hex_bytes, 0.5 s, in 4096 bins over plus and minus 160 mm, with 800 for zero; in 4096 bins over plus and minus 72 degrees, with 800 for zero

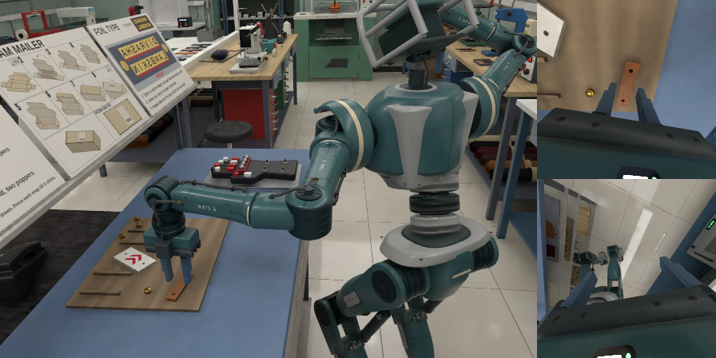R 510 324 1477, 0 100 0, 90 0 44, 110. L -231 605 791, 1 100 -1, 96 -1 -27, 35. Base. Camera 646, -2 43 90, 100 5 0

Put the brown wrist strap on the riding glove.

8008008008008008000007FC8028E2800800800AE9800800800
